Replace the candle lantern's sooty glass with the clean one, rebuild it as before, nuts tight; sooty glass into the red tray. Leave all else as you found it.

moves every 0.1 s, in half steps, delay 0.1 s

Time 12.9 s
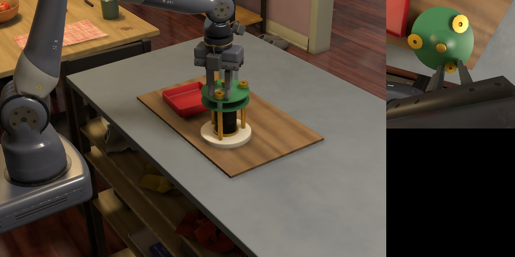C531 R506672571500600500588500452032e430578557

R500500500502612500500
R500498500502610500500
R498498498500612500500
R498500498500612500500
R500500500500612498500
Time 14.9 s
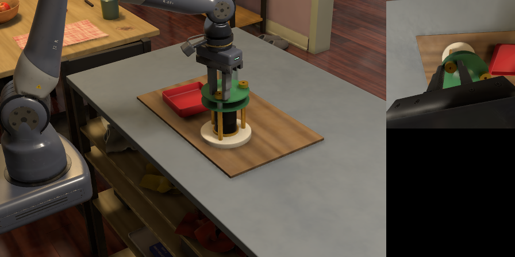C531 R506672571500600500430500571032e430579557

hold
hold
R500498500500494500500
R500498500500458500500
R500498500500418500500
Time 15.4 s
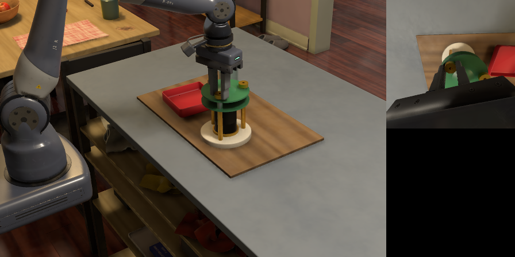C531 R506672571500600500426500567025e430579557

R500498500500398500500
R498498500500396500500
R498498500500396500500
R498498498500396502500
R498500498500396502500
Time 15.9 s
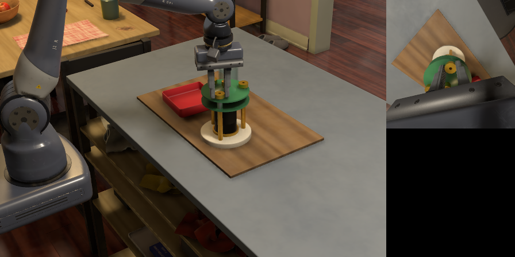C531 R506672571500600500402500480025e430578557

R498500498500396502500
R498500498500396502500
R498500498500396502500
R498500498498394500500
R498500498498394500500
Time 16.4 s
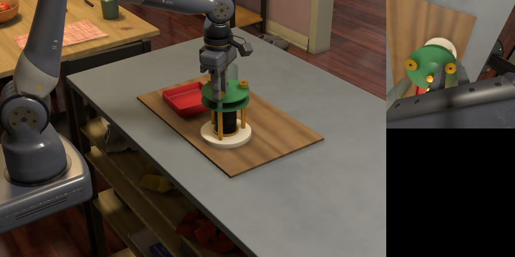C531 R506672571500600500462500408025e430578556

R498500498498396502500
R498500498498396502500
R498500498500396500500
R498500498500396500500
R498500498498396500500
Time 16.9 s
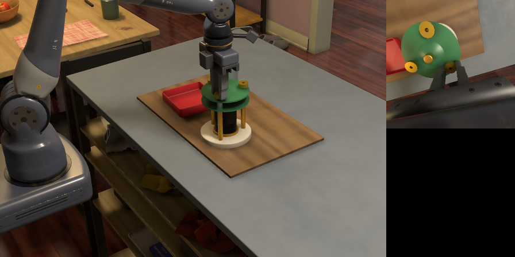C531 R506672571500600500555500416025e429578556

R498500498498396500500
R498500498498396500500
R498500498498396500500
R500500498500396502500
R500500498500396502500
